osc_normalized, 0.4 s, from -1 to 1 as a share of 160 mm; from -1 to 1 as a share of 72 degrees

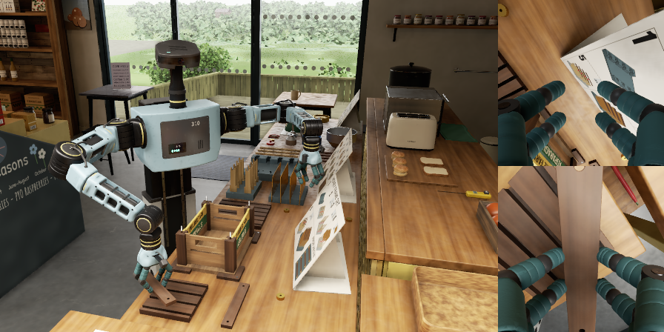R 461 -275 872, 0 0 -100, 11 -99 0, 27, tips 18 -22 130, 19 22 130, -19 22 130, -19 -22 130. L 341 422 1022, 0 0 -100, 96 28 0, 31, tips 19 23 131, 19 -23 131, -19 -24 131, -19 24 131. Base. Camera 1567 -613 1676, -80 49 -35, 52 85 0

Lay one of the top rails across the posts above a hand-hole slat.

[-0.172, 0.406, 0.205, 0.002, 0.001, 0.162, 0.77, 0.000, 0.000, 0.000, 0.000, 0.000, 0.000, 0.000, 0.000, 0.000, 0.000, 0.000, 0.000, -0.269, 0.306, -0.202, 0.010, -0.015, 0.305, 0.46, 0.000, 0.000, 0.000, 0.000, 0.000, 0.000, 0.000, 0.000, 0.000, 0.000, 0.000, 0.000, 0.001, -0.001, 0.001]
